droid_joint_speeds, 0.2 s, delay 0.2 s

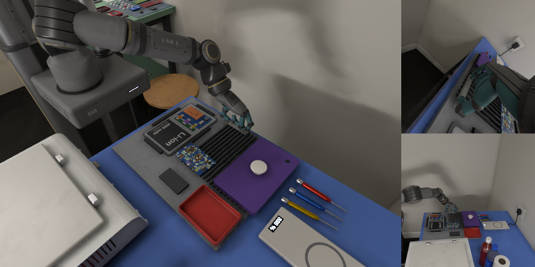R joints 21 65 66 101 -110 58 94, 537 203 18, 0 0 -100, 100 -6 0, 31, tips 13 9 91, 13 69 92, 6 37 62. Torso joints 474. Base. Camera 807 -229 501, -48 51 -71, 75 67 -3

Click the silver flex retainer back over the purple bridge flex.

[0.00, 0.00, 0.00, 0.00, 0.00, 0.00, 0.00, 0.66, 0.005, 0.025, 0.002, 0.006, -0.026, 0.000, 0.000, 0.000, 0.000, 0.000, 0.000, 0.000, 0.00]
